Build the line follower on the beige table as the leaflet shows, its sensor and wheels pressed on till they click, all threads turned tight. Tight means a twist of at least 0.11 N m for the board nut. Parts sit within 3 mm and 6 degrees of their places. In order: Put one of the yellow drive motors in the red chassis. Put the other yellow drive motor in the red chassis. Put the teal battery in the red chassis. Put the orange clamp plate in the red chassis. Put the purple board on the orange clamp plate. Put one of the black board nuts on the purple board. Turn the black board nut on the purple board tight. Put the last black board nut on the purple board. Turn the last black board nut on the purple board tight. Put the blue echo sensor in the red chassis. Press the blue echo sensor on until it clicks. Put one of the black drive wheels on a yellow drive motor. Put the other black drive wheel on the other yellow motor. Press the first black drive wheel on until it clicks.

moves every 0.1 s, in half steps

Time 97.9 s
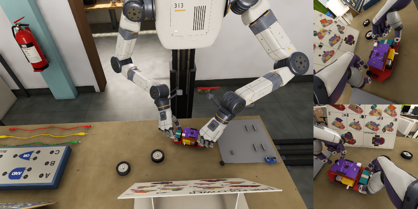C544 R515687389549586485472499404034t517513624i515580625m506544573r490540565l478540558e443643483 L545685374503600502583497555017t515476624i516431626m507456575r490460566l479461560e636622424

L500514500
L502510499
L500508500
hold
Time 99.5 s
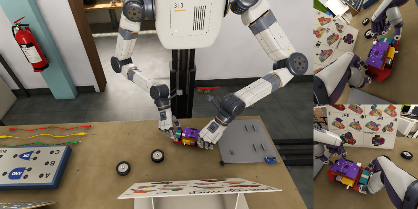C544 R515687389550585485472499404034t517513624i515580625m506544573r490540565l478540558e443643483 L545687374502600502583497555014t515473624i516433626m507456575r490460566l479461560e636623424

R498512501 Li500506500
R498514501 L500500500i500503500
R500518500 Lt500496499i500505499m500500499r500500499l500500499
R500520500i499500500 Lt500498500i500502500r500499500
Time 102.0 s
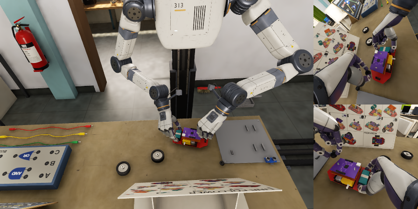C544 R515688389550585484472499404034t518513624i516580625m506544573r490540565l478540558e443643483 L542672378502600501588498547006t515468624i515439625m507456567r490459560l478460554e638619421

L468498537500522500500
L481522520503514501500m500500499
L494524506503508501500r500499499
Lt500497500i500504499
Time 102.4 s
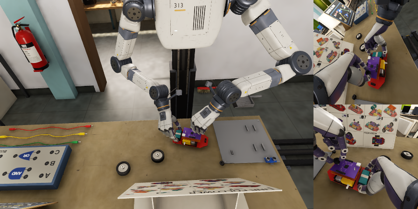C544 R515688389550585484472499404034t518513624i516580625m506544573r490540565l478540558e443643483 L537674383502600501593498537005t515468624i516440626m507456567r490459560l478460554e636620420

Lt500497499m499500501
Lr500500501
Li500503499
Lt500498499i500502499m500500502r500501502l500500501
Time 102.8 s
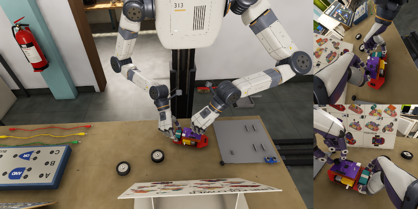C544 R515688389550585484472499404034t518513624i516579625m506544573r490540565l478540558e443643483 L537674383502600501593498536006t515469624i516440626m506456568r490458560l478460554e636620420

Lt500497499
Lt500495499i500504499
L502502495503500496500t501493499i501506499m500500499r499500499
L502504495502500495500t501492498i501508498m500500497r499499498l501500498
Lr500500497
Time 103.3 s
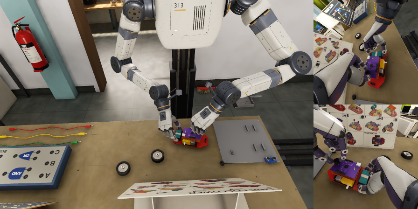C544 R515688389550585484472499404034t518513624i516580625m506544573r490540565l478540558e443643483 L538674383504600502593496536005t515468624i516440626m506456568r490459561l478460555e635620419

Lt500496499i501505498m500500497r500499497l500499498
Li501504499m500500499r500500499
Lm500500501r500500501l500500501
Li500502500
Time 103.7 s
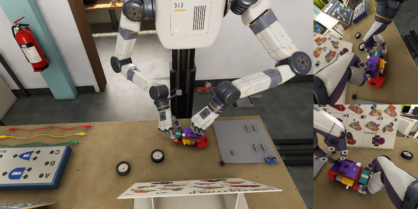C544 R515688389550585484472499404034t518513624i516580625m506544573r490540565l478540558e443643483 L538674383504600502593496536000t515465623i516444625m506456566r490459559l478459553e635620419

Lt500503501i499495501m500500505r500501504l500501504
Li499495501l500501503
hold
L500500496m500500502r500500502l500500502
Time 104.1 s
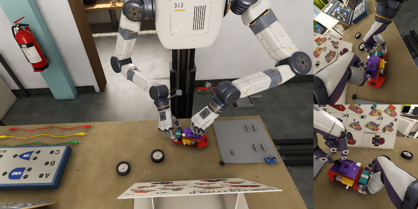C544 R515688389550585484472499404034t518513624i516579625m506544573r490540565l478540558e443643483 L538674383504600501593496536005t515467624i516439626m506456571r490460563l478460557e635620419

Lm500500502r500500502
Lm500500502r500500502
R501502497500500500500 Lm500500502r500500502l501500501
Lm500500502r500500502
hold
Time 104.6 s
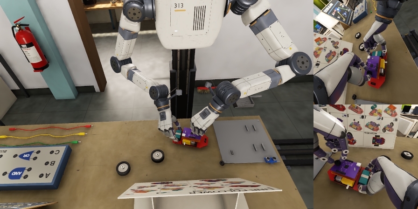C544 R515687389550585485472499404034t517513624i515580625m506544573r490540565l478540558e443643483 L538674382504600502593496536005t515468624i516439626m507456573r490460565l479460559e635620419

Ll500501501
hold
Lt500502500i500498500
R500506500 Lt500506500i500494500
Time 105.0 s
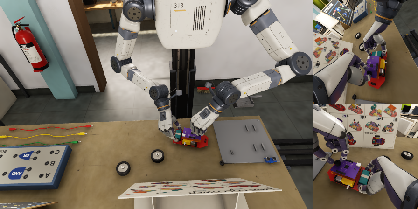C544 R515687389550585484472499404034t517513624i515580625m506544573r490540565l478540558e443643483 L538674382504600502593496536006t515468624i516439626m507456574r490460566l478461560e635620419

R500508500
R500512500 L500504500i499496500
R500514500 L501508502
R500518500 L503510501499500503500
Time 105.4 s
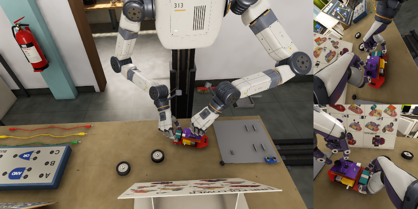C544 R515687389551585484472499404034t517513624i515580625m506544573r490540565l478540558e443643483 L538674383504600502593496536014t515473624i515433626m507456574r490460566l478461560e635620419

R500520500 L502510499
R500522500 L502508499
L502508499
hold
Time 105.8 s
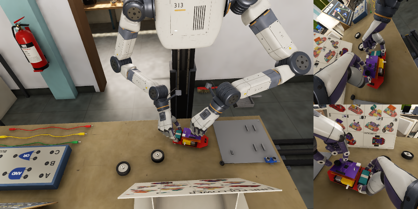C544 R515688388551584484472499404034t518512624i516579625m506544573r490540565l478540558e443643483 L538676383503600501593497536014t515474624i515433626m507456574r490460566l478461560e636620420

hold
hold
Lt500495500i501506500
hold
hold
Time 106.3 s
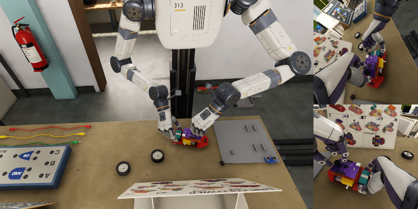C544 R515688388551584484472499404034t518512624i516579625m506544573r490540565l478540558e443643483 L538676383503600501593497536009t515470624i516437626m507456574r490460566l478461560e636620420

Lt500496500i500501500
Lt500496500
hold
Lt500499500i500504499
Lt500496498i501509497m500500498r500500498l501500498
Lm500500497r500500497
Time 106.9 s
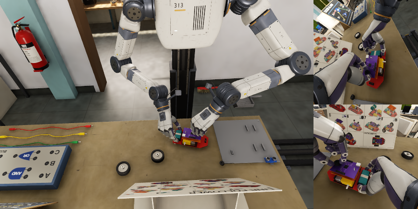C544 R515688388551584484472499404034t518512624i516579625m506544573r490540565l478540558e443643483 L538676383503600501593497536005t515467624i516438626m507456574r490460566l478461559e636620420

Lt500494498m500500497l501500497
Li501508498m500500497r500500497
Lt500496499i500505499m500500497r500500497l500500498
Lm500500497l500499498
Lr500499498
hold
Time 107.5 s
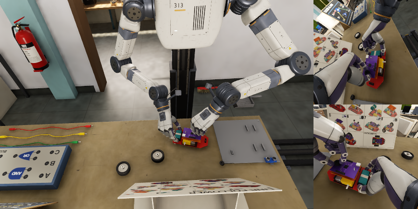C544 R515688388551584484472499404034t518512624i516579625m506544573r490540565l478540558e443643483 L538676383503600501593497536005t515467624i515439626m507456568r490459560l479460555e636620420

Li501506499
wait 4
Lt501493498i501507498m500500501r500500501l500500501
Lt500503500i500497500m500500502r500500502l500500502
Lt500505500i500495500m500500503r500500503
L501502497501498502500m500500503l500500502
Lt501503500i499497500m500500503r500500502l500500502
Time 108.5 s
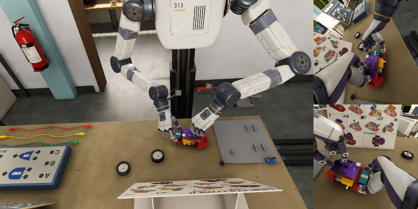C544 R515688388551584484472499404034t518512624i516579625m506544573r490540565l478540558e443643483 L538676383503600501593497537010t515471624i516435626m507456571r490459563l478460557e636620420

Li499499500r500500502
Lm500500502l501500502
Lt501496500i500504500r500500502
Lt501491499i501509499
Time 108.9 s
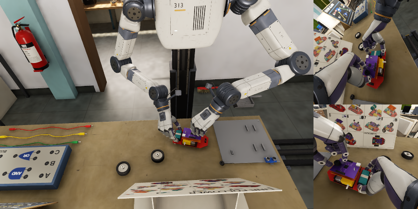C544 R515688388551584484472499404034t518512624i516579625m506544573r490540565l478540558e443643483 L538676383502600501593497537009t516470624i515436626m507456573r490459566l479460559e636621420

Lt501487498i502513498m500499501
Lt498489497i502512497l500500501
Lr500500501
Lt496491498i502510497m500500501
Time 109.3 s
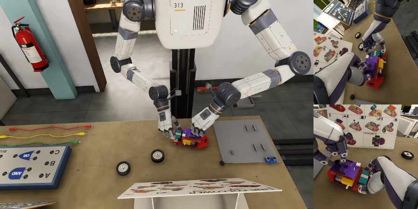C544 R515688388551584484472499404034t518512624i516579625m506544573r490540565l478540558e443643483 L538676383502600501593498537003t516466623i516440626m507455574r490459567l479460560e636621420

Li503511497
Lt496490498i504511497
Lt497489497i504511497
Lt497488497i503511497
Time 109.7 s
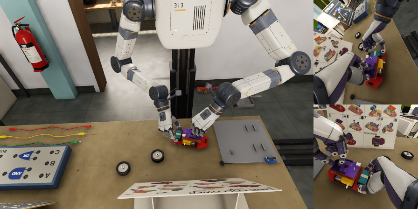C544 R515688388551584484472498404034t519513624i516580625m506544573r490540565l478540558e443643483 L538676383502600501593497537000t511464624i521443626m507456575r490459567l479460560e636621420

Li502510497
Lt499489498
Lt495500501i504494503
Lt493503501i506490503
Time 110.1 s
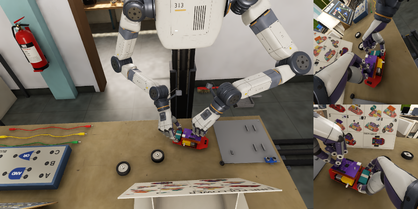C544 R515688388551584483472498404034t519514624i516581625m506544573r490540565l478540558e443643483 L538676383502600501593497537000t506462624i524448625m507456575r490459567l479460560e636620421

Lt493504500i507490502
Lt497504499i503493500
Lt504506499i496493500
Lt511507500i490493500
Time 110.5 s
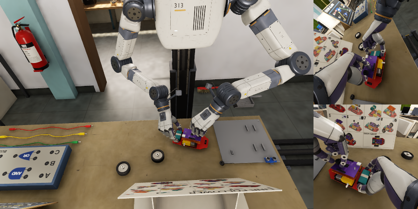C544 R515688388551584483472498404034t520514624i516581625m506544573r490540565l478540558e443643483 L538676383502600501593498537006t504467624i526438626m507456575r490459567l479460560e636621420

Lt513506500i487495500
Lt510501500i491499500
Lt505494499i496506499
Lt502489498i500512498
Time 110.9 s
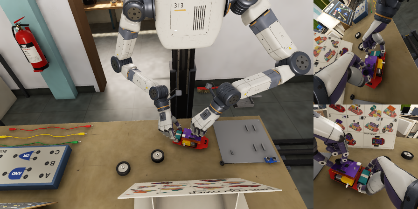C544 R515688388551584483472498404034t520514624i516581625m506544573r490540565l478540558e443643483 L538676383502600501593498537007t516468623i515437626m507456575r490459567l479460560e636621420

Lt501487498i502513498
Lt498492498
Lt497495499i502509498
Li502508497
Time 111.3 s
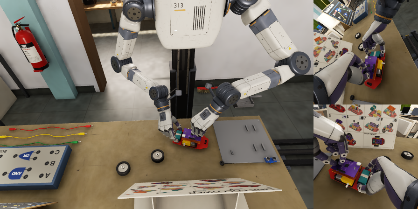C544 R515688388551584483472498404034t520514624i516581625m506544573r490540565l478540558e443643483 L538676383502600501593498537000t515460622i517443625m507456575r490459567l479460560e636621420

Lt496496499i503507497
Lt496495499i503507498
Lt496495499i504504499
Lt496495499i503503500
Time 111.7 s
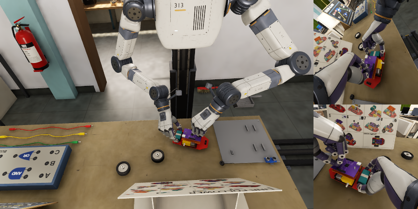C544 R515688388551584483472497404033t520514624i516581625m506544573r490540565l478540558e444643483 L538676384502600501593498537000t513458623i521450624m507456575r490459567l479460560e636621420

Lt496494499
Li501503499
Lt491505501i505493502
Lt489507501i507491502
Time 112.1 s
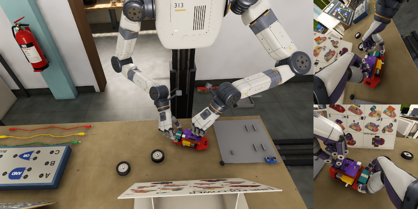C544 R515688388551584482471497404033t521514624i516581625m506544573r490540565l478540558e444643483 L538676384502600501593498537000t509459624i525448625m507456575r490459567l479460560e636621420

Lt491508500i506490502
Lt498507500i499492501
Lt508508500i492493500
Lt513507500i487494500
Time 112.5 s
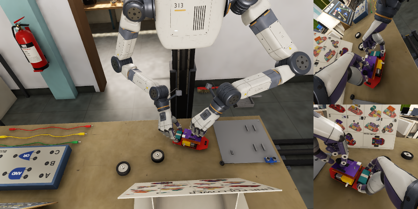C544 R515688388551584483472497404033t520514624i516581625m506544573r490540565l478540558e444643484 L538676383502600501593498537007t507469624i523437626m507456575r490459567l479460560e636621420

Lt512503500i489497500
Lt507498499i494503499
Lt503491499i499510499
Lt501488498i502513498
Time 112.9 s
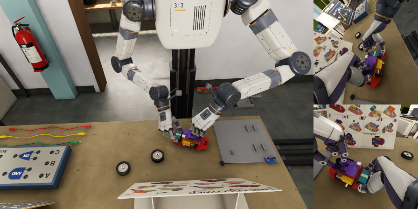C544 R515688388551584483472497404033t520514624i516581625m506544573r490540565l478540558e444643483 L538676383502600501593498537003t516466623i516440625m507456575r490459567l479460560e636621420

Lt498490498i502511498
hold
Lt497497499i501504498
Lt497497499i502503499
Lt497496499i503503499
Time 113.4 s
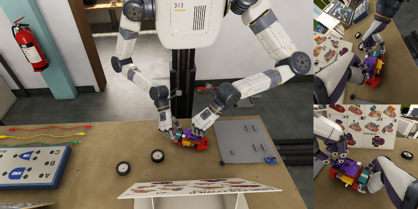C544 R515688388551584483472497404033t520514624i516581625m506544573r490540565l478540558e444643483 L538676383502600501593498537000t514459622i518447624m507456575r490459567l479460560e636621420

Lt497495499i504504499
Lt497495500
Lt497495500i503504499
Lt497495500
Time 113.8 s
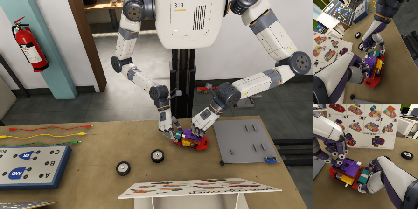C544 R515688388551584483471497404033t521514624i516581625m506544573r490540565l478540558e444643483 L538676383502600501593498537000t511457623i522449624m507456575r490459567l479460560e636621420

Lt492505501i504494502
Lt490507501i506491503
Lt490508500
Lt496506500i501493501
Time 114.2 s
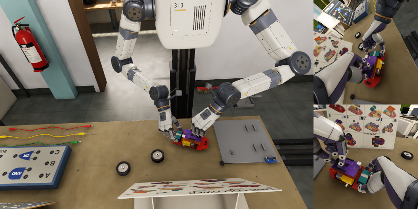C544 R515688388551584482471497404033t521514624i516581625m506544573r490540565l478540558e444643484 L538676383502600501593498537000t503463624i528442626m507456575r490459567l479460560e636621420

Lt505507500i494493500
Lt512507500i489493500
Lt513506500i488495500
Lt509500499i492501499
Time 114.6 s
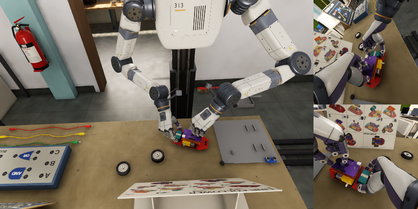C544 R515688388551584482471497404033t521514624i516581625m506544573r490540565l478540558e444643484 L538676383502600501593498537010t512470624i518435626m507456575r490459567l479460560e636621420

Lt504494499i497507499
Lt502488498i501512498
Lt499488498i502512498
Lt498492498
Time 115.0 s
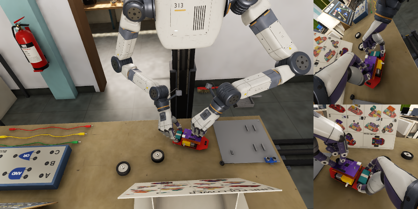C544 R515688388551584482471497404033t521514624i516581625m506544573r490540565l478540558e444643484 L538676383502600501593498537000t516461622i516444625m507456575r490459567l479460560e636621420

Lt497496499i502506498
Lt497498499
Lt497497499i503503498
Lt497496499i503504499
Lt497495500i503503500
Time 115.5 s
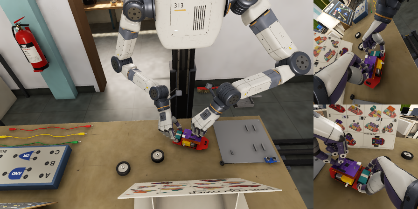C544 R515688388551584482471497404033t521514624i516581625m506544573r490540565l478540558e444643484 L538676383502600501593498537000t512458622i520448623m507456575r490459567l479460560e636621420

Lt497495500i503504500
Lt497495500i502504499
Lt493504501i504495502
Lt491506501i505492502
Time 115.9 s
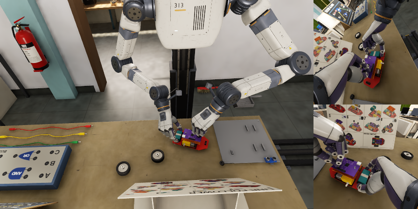C544 R515688388551584482471497404033t521514624i516581625m506544573r490540565l478540558e444643483 L538676384502600501593498537000t510457623i523450624m507456575r490459567l479460560e636621420

Lt490507501i507491502
Lt494506500i503494501
Lt502506500i497494500
Lt510507500i491493500
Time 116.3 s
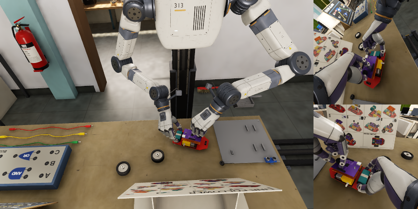C544 R515688388551584483471497404033t521514624i516581625m506544573r490540565l478540558e444643484 L538676383502600501593498537003t502466624i528440626m507456575r490459567l479460560e636621420

Lt513506500i487494500
Lt511503499i490498500
Lt506496499i495505499
Lt502490498i500511498
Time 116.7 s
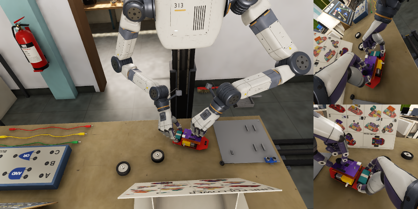C544 R515688388551584483471497404033t521514624i516581625m506544573r490540565l478540558e444643484 L538676383502600501593498537009t516470624i515436626m507456575r490459567l479460560e636621420

Lt501487498i502513498
Lt498491498i502510498
hold
Lt497498499i502503498
